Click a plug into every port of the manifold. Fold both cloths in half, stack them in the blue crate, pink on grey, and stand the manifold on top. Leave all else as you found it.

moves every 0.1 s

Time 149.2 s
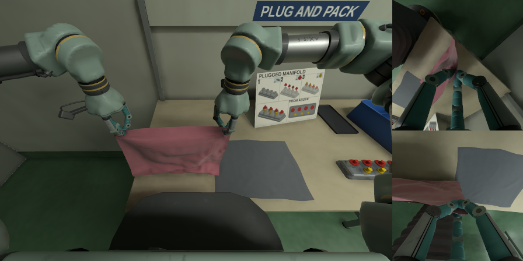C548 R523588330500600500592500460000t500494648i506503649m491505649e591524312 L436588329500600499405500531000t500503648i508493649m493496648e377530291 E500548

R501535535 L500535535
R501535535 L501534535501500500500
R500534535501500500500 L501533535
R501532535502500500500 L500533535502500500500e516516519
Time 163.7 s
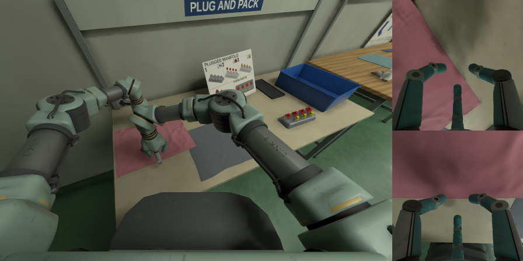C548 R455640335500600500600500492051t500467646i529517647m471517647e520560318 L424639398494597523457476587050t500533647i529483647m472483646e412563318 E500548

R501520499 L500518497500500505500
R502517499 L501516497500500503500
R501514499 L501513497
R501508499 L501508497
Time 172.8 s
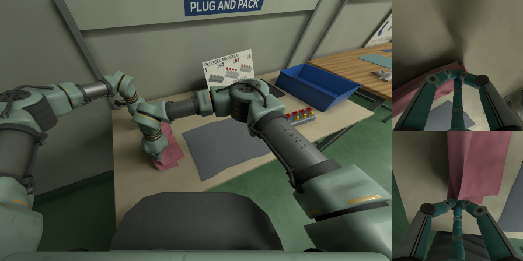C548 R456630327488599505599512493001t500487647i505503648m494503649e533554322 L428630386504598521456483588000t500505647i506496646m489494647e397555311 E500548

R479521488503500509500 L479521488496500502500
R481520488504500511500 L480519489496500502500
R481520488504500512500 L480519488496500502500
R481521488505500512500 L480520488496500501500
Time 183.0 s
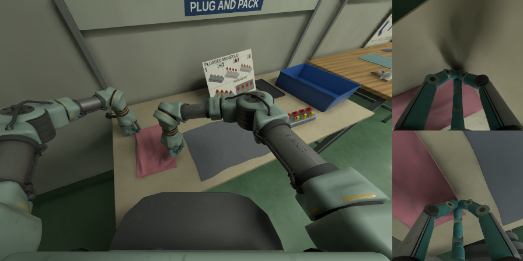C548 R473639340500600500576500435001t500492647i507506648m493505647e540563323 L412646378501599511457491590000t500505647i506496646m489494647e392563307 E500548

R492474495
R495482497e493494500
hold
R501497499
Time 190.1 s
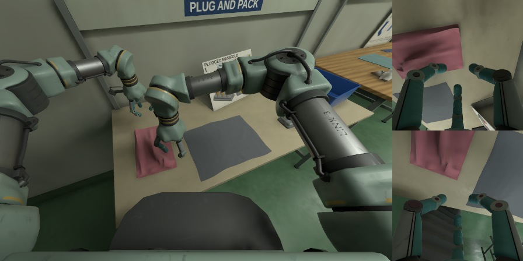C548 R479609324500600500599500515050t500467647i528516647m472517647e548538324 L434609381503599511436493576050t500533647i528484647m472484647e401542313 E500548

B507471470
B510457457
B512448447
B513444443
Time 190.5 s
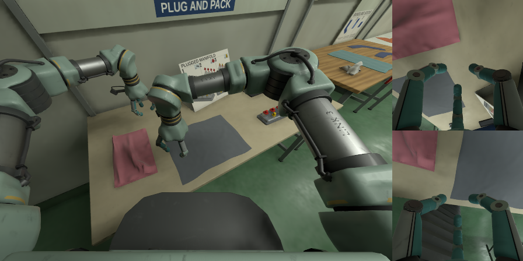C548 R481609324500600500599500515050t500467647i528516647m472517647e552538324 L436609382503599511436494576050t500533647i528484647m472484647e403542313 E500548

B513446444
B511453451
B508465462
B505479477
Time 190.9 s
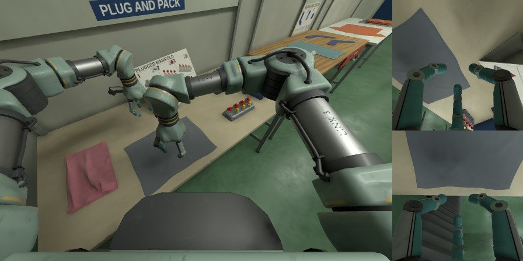C548 R478609323499600500599501515050t500467647i528516647m472517647e545537322 L433609380501599510436493576050t500533647i528484647m472484647e397542311 E500548

hold
hold
hold
hold
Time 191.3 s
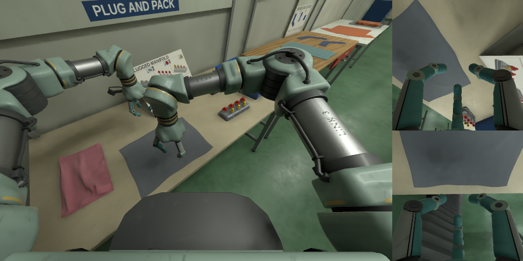C548 R478609323500600500599500515050t500467647i528516647m472517647e548537324 L434609381503599511436493576050t500533647i528484647m472484647e400542312 E500548

L506498500500500500500
L506498499
hold
hold
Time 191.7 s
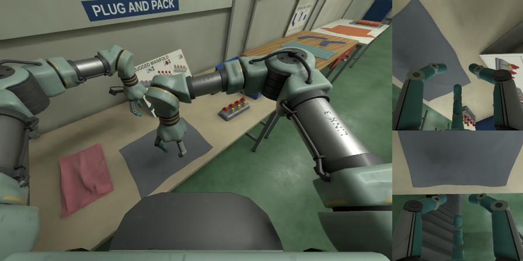C548 R479609324500600500599500515050t500467647i528516647m472517647e547538323 L434609381502599511436493576050t500533647i528484647m472484647e399542312 E500548

hold
hold
hold
R504502500 L504501500496500501500
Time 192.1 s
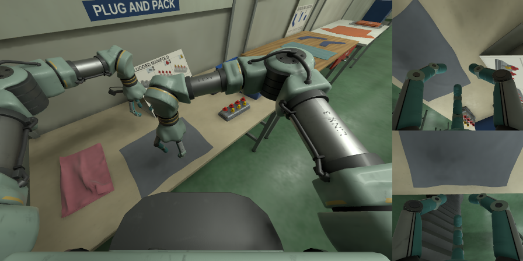C548 R479609323500600500599500515050t500467647i528516647m472517647e548538323 L434609381503599511436494576050t500533647i528484647m472484647e400542312 E500548

R505507500500499500500 L506506501493501502500
R505522500 L507521501492501502500
R504537500 L505537500494501502500
R502549500 L503549499
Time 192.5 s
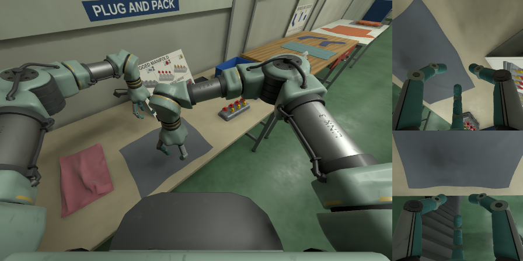C548 R480617324500600500599500516050t500467647i528516647m472517647e548542324 L435616382501600502436499577050t500533647i528484647m472484647e407546316 E500548

R501552499 L501552499499500501500
R501545499 L501545499
R502535498501499501500 L501534498500500500500
R502519499 L502519498
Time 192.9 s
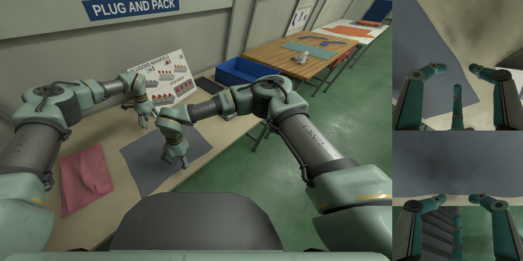C548 R480634324500600500599500516050t500467647i528516647m472517647e547554324 L436634382500600500437500577050t500533647i528484647m472484647e410557318 E500548

hold
hold
hold
hold
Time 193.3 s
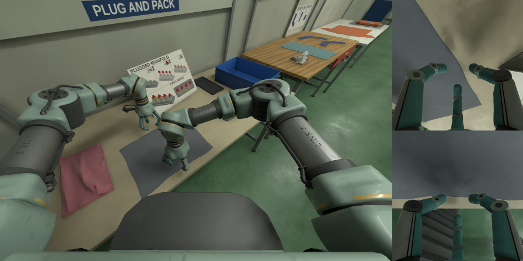C548 R480637324500600500599500517050t500467647i528516647m472517647e547556325 L436637382500600500437500577050t500533647i528484647m472484647e410558318 E500548

R500508499 L501507498
R500517499 L501516498
R500522498499501500500 L501521498
R501520499 L500520499
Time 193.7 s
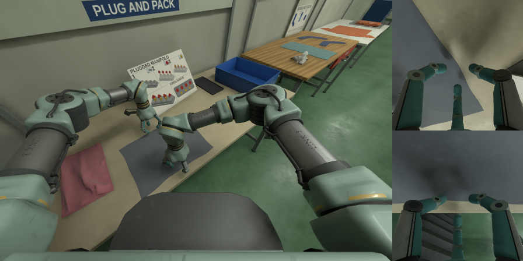C548 R480643324500600499599500516050t500467647i528516647m472517647e546560324 L436643382500600500437500577050t500533647i528484647m472484647e411562318 E500548

R501517499 L500517499500500501500
R501515498 L501514498
L501507497
R501503499 L501502497500500500500
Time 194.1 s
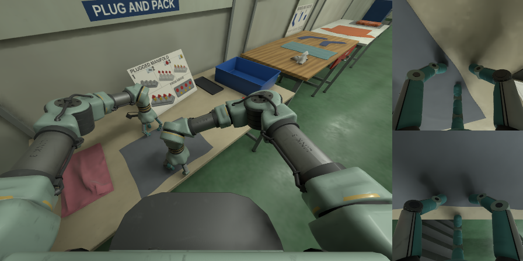C548 R480648324500600500599500516050t500467647i528516646m472517647e546564324 L436647382500600500437500577049t500533647i528484647m472484647e413565318 E500548

hold
Lm500499500
hold
Rt500505500i497498500m504497500 Lt500495500i496502500m504502500
R500500499i496498500m505497500 Lt500494500
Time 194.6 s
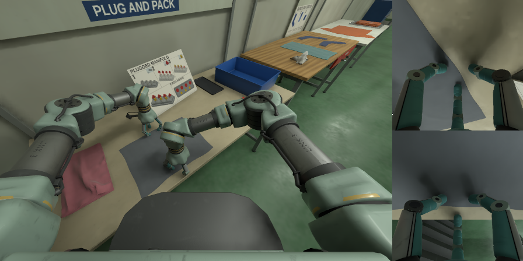C548 R480648324500600500599500516049t500468647i528516646m472516647e546564324 L436648382500600500437500577048t500532647i528484647m472484647e413566318 E500548

Rt500505500 L501500497t500494500i496502500m504502500
R500500500t500505500i496498501m505497500 Lt500494500i496502500m504502500
R500500500t500505500i496498501m505497500 L501500497t500494500i496502500m504502500
R500501500t500505500i496497500m505497500 L501500497t500494500i496502500m504502500
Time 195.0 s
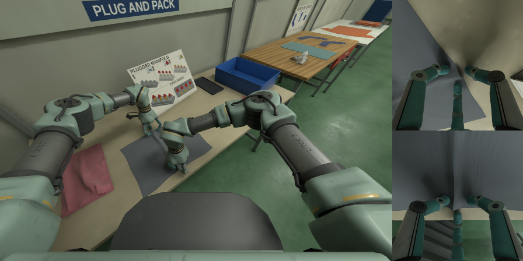C548 R479648325500600500599500516035t500475647i523514647m479512647e545564324 L436648382500600500437500577034t500523647i523487646m477487646e413566318 E500548

R500501500t500505500i496497500m505497500 L502500497t500494500i496502500m504502500
R500501500t500505500i496497500m505497500 Lt500494500i496502500m504502500
R500501500t500505500i496497500m505497500 L502499497t500494500i496502500m504502500
R500501500t500505500i496497500m505497500 Lt500494499i496502500m504502500
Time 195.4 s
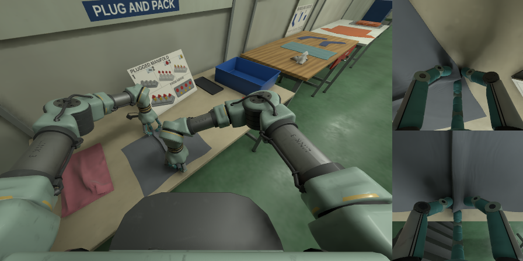C548 R479648325500600500599500516023t500481647i518511646m484509647e545564324 L436648381500600500437500577023t500516647i519489646m481489646e413566318 E500548

Rt500505500i496497500m505497500 L502500497t500494499i496502500m504502500
R501500500t500505500m505497499 L502499497t500495500i496502500m504502500
R500500500t500505500i496498500m505497499 L502499496t500496500i497503500m503502500
Rt500505500i496498500m505497500 Lt500496500i497503500m503502500
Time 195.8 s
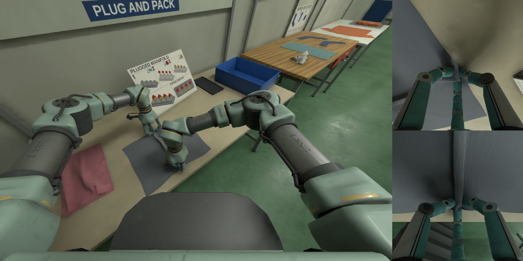C548 R478648326500600500599500516013t500486647i515509646m489506647e544564324 L437648380500600500437500577014t500511647i515491646m485491646e412565318 E500548

R500501500t500505500i496498500m504498500 L502499497t500495500i497503500m503502500
R501501500t500505500i496497500m504498500 L502499497i496502500m503502500
R501501500t500505500m505497500 L502499497t500496500i496502500m503502500
R501501501t500500499i500498499m506497499 L502499497t500495500i496502500m504502500
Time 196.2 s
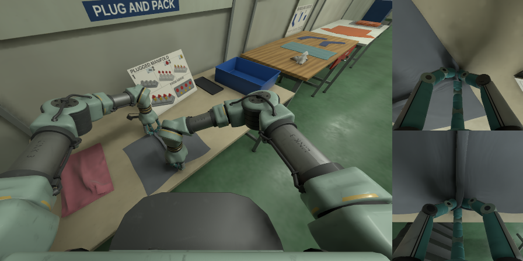C548 R478647326500600500599500516008t500490648i513509647m492505648e544564324 L437648380500600500437500577006t500506647i511493647m488493646e412565318 E500548

Rt500500499i500498499m507496499 Lt500495500i496502500
R500502501m508495498 Lt500494499i495503500m504502500
R500499500t500506498i494497498m506496496 L501498498t500498499m505503500
R500490500t500511495i488493494m512493492 L501489498i499501499m505504499
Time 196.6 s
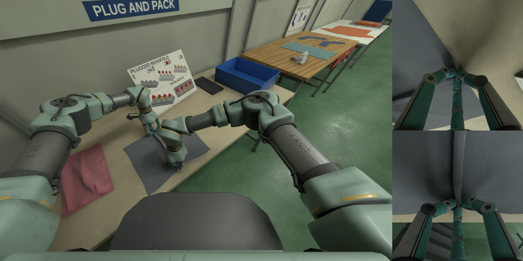C548 R478647327500600499599500516006t500489647i514507647m495503648e544564324 L437647380500600500437500577004t500506649i511494648m490494648e411565318 E500548

R501478500t500516492i482490490m517490487 L501478498t500496498i497502498m503502498
R501466499t500515492m518489487 L501466499t500490495i490505495m508505495
R502461498 L501461498t500485492i484509491m514509491
R502461498 L502459498t500483490i480512487m519512487
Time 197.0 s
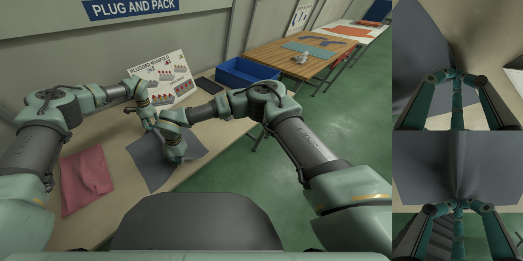C548 R478636326500600500599500516003t500491647i512505646m496505648e545556324 L438636379500600500437500577002t500504648i510494647m490493647e409558317 E500548

R501461498 L502460498m518512488
R500462499 L501461499i481512488
R500462499 L501462499
R501462499e502480499 L501461499
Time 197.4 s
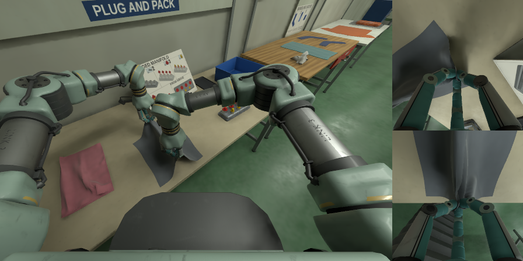C548 R478622326500600500599500516003t500491647i512505646m496505648e546547324 L438621379500600500437500577002t500504648i509494647m491493647e407549317 E500548

R501461499 L501461498
R501461499 L501461498
R501462499 L501462498
R502465499 L501465498
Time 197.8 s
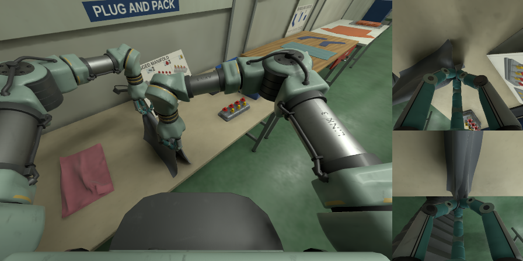C548 R478608326500600500599500516003t500491647i512505646m496505648e547538323 L438608379500600500437500577002t500504648i509494647m491493647e407541316 E500548

R501470499 L501470498
R501481499 L501481498
hold
hold
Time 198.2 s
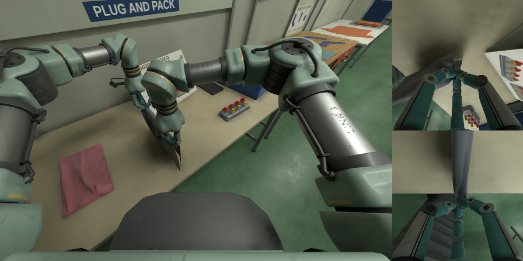C548 R478602327500600499599500516003t500491647i512505646m496505648e547533323 L437602379500600500437500577002t500504648i509494647m491493647e407537315 E500548

hold
hold
hold
R502499498 L502499499
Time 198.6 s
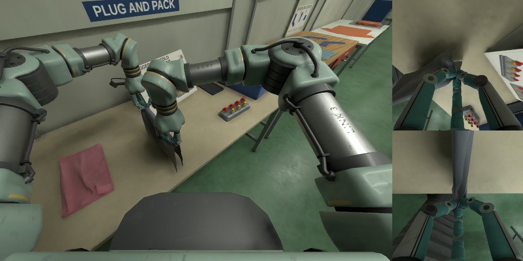C548 R478602326500600499599500516003t500491647i512505646m496505648e547533322 L438602379500600500437500577002t500504648i509494647m491493647e408537315 E500548

hold
hold
hold
hold
